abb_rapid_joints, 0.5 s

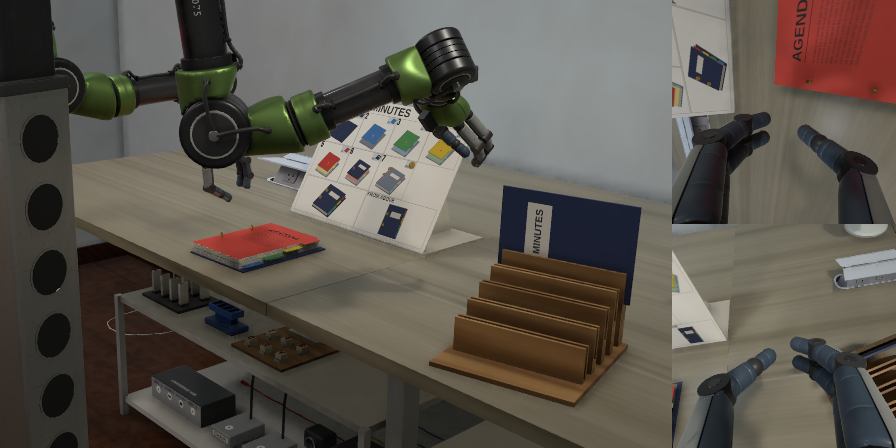R joints 59 -1 114 58 -101 58, 436 -523 269, 63 -25 -74, -39 -92 -3, 16, tips 0 -17 145, 12 15 147, -12 16 147. L joints -21 13 80 0 -103 3, 568 39 104, 48 -16 -86, -82 27 -50, 29, tips 0 24 145, 12 -23 147, -12 -23 147. Torso joints 713. Base. Camera -968 -1007 565, 85 44 -28, 47 -88 2
T_ROB_R: MoveAbsJ [59.1,-0.5,114.3,58.4,-101.1,57.5], vmax, fine, tool0;
T_ROB_R: g_MoveTo 15.7;
T_ROB_R: Set_thumb [0.0,-17.2,145.1];
T_ROB_R: Set_index [11.5,15.3,146.5];
T_ROB_R: Set_middle [-11.5,15.9,146.5];
T_ROB_L: MoveAbsJ [-20.7,13.5,80.3,0.5,-103.3,2.7], vmax, fine, tool0;
T_ROB_L: g_MoveTo 29.4;
T_ROB_L: Set_thumb [0.0,23.7,145.3];
T_ROB_L: Set_index [11.5,-22.9,146.7];
T_ROB_L: Set_middle [-11.5,-22.9,146.7];
Set_torso [713.0];
Set_base [0.0,0.0,0.0];

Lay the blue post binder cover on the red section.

T_ROB_R: MoveAbsJ [66.1,15.3,102.3,51.6,-88.9,109.5], vmax, fine, tool0;
T_ROB_R: g_MoveTo 15.3;
T_ROB_R: Set_thumb [0.0,-16.8,145.2];
T_ROB_R: Set_index [11.5,15.1,146.4];
T_ROB_R: Set_middle [-11.5,16.0,146.5];
T_ROB_L: g_MoveTo 29.6;
T_ROB_L: Set_thumb [0.0,23.9,145.4];
T_ROB_L: Set_index [11.5,-22.3,146.2];
T_ROB_L: Set_middle [-11.5,-22.3,146.2];
